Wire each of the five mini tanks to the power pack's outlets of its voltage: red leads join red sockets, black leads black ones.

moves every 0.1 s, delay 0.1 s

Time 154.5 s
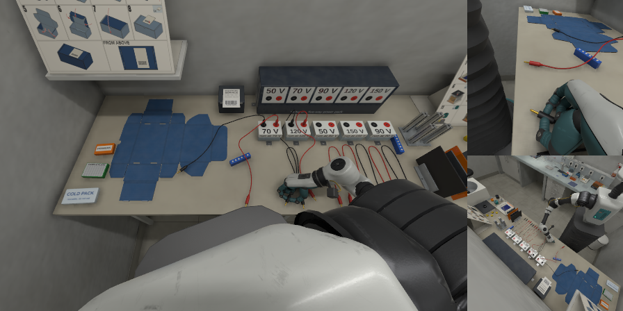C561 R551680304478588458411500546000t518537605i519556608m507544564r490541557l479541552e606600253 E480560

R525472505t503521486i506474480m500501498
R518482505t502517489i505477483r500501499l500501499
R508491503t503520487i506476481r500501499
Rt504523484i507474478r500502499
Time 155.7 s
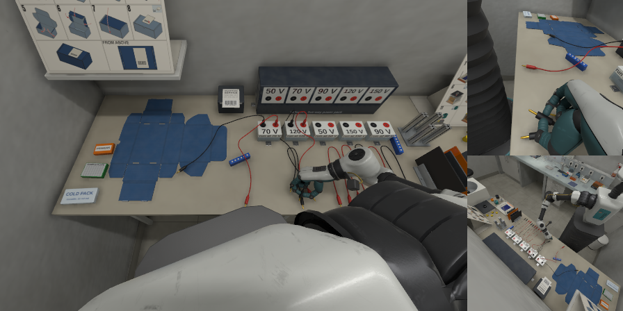C561 R561669306478588458411500546001t519534607i519554608m507546562r490543556l477542551e618584258 E480560

B490470500
B488466500
B487463499
B487462499
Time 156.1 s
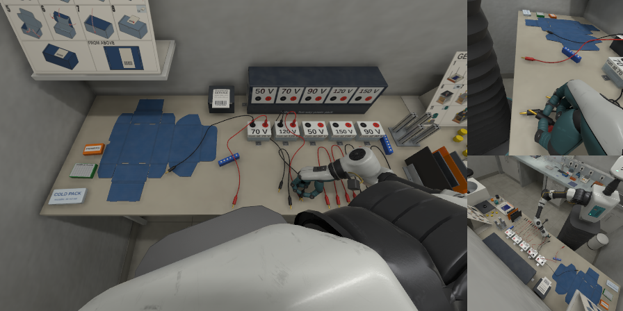C561 R560670306478588458411500546001t519534607i519554608m507546562r490543556l477543551e618584258 E480560

B488463500
B488465500
B489468500
B490472500
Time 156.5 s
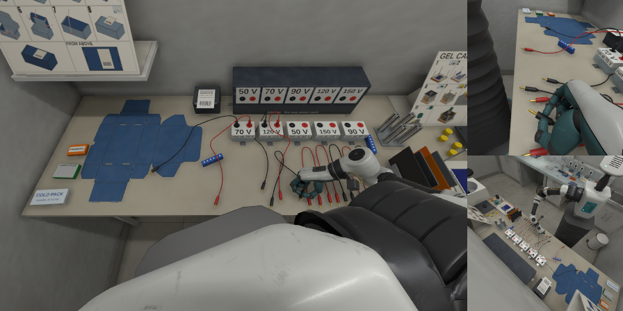C561 R559670306478588458411499546001t519534607i519554608m507546562r490543556l477543551e615584258 E480560

B493478500
Rt500514492m500499501l501499500 B495485499
B497492500
hold
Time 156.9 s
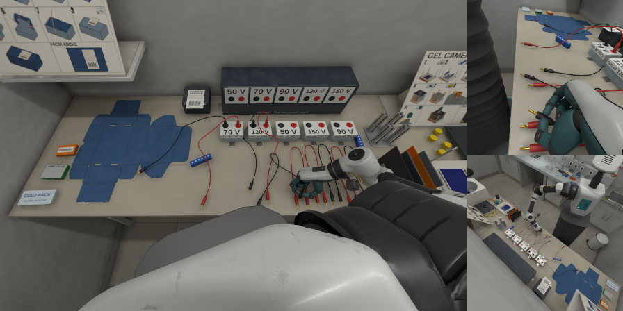C561 R559670306478588458411499546001t519534607i519554608m507546562r490543556l478542551e614584259 E480560

hold
hold
hold
hold
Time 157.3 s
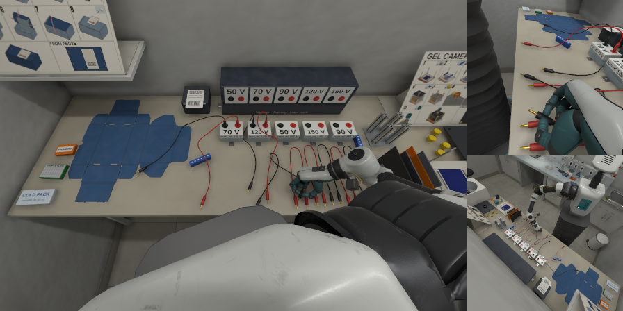C561 R560669306478588458411500546000t519534607i519554608m507545563r490543556l478542551e616584258 E480560

hold
hold
R498498500
hold
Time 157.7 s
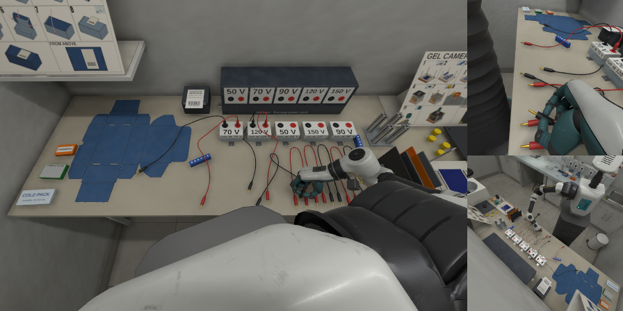C561 R560670306478588458411499546000t519534607i519554608m507545563r490543556l478542551e615584258 E480560

hold
hold
hold
R497487506505490498500
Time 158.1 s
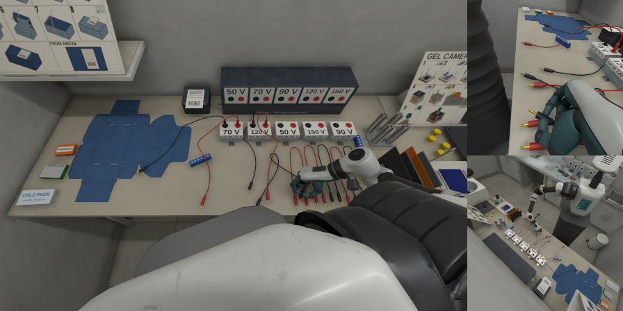C561 R560669306478588458411500546000t519534607i519554608m507545563r490543556l478542551e616584258 E480560

R494475513512480497500
R489467527524472498500
R486469539532470501500t500516491i504483488
R484473550540472504500t501519488i505481485
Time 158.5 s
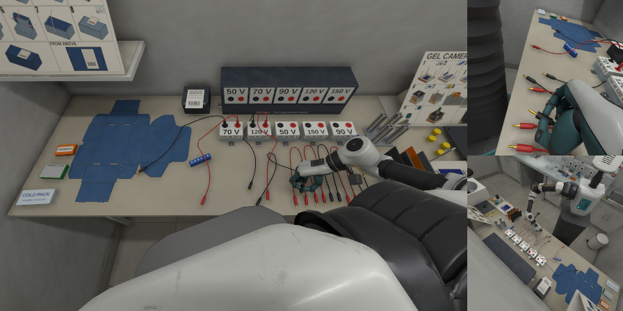C561 R558661313489596472402495521000t519534607i519554608m507545563r490543556l478542551e618573269 E480560

R485476558544475505500t501522486i505478483
R487478562547480505500t502524483i506476480
R489479566549484505500t503527480i507474476
R492480568549490505500t503529477i507473473
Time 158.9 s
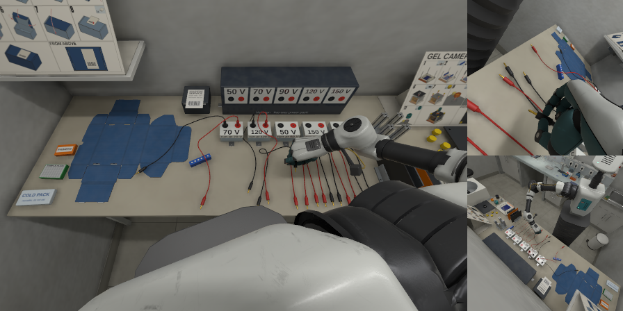C561 R553653336485596525402488485000t519534607i519554608m507545563r490543556l478542551e618573272 E480560

R494482570549495504500
R496484571548501503500
R497488570546507502500
R498497561536511502500
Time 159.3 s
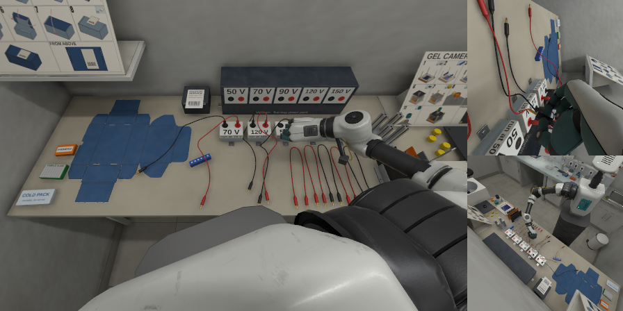C561 R551646361478568570404496474000t519535607i519555609m507545563r490543556l478542551e612588268 E480560

R499505549525513503500
R499507530513509503500
hold
Rt502527479i507473474
